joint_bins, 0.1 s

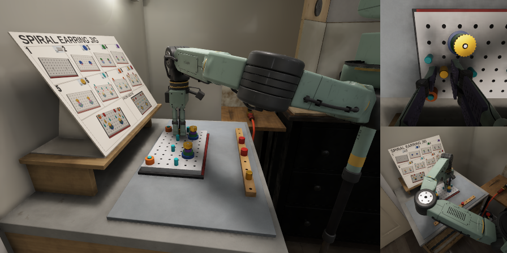R joints -40 104 86 96 75 92 122, 739 -90 53, 0 0 -100, 0 100 0, 25. Torso joints 619. Base. Camera 601 588 345, 14 -91 -38, -99 -14 -1

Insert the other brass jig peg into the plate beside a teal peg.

128 132 124 125 124 132 129 54 128 128 128 128
